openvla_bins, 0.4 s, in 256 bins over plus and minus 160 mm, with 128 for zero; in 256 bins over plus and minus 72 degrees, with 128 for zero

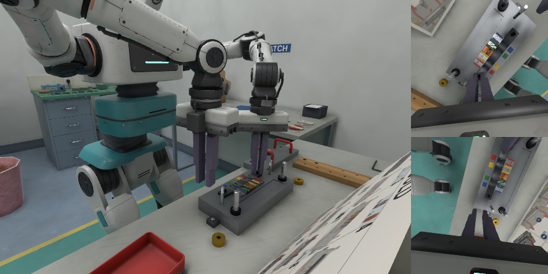R 0 94 501, -1 95 32, 81 20 -55, 17. L 148 91 630, -1 95 31, -100 -1 1, 8. Base. Camera 344, 1 -95 -32

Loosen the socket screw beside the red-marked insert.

128 128 128 128 128 128 35 128 128 128 129 106 120 45 128 128 128
